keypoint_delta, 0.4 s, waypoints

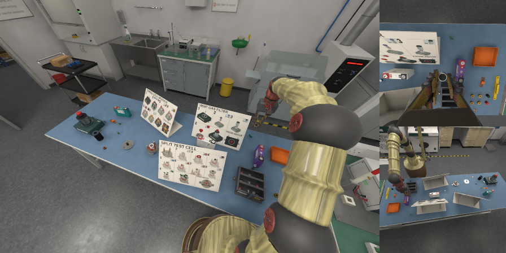R 433 604 556, 0 100 1, 95 0 -31, 22. Base. Camera 918, 0 75 66, 100 0 0

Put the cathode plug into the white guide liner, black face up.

R500500500510500497490500503 B513621500
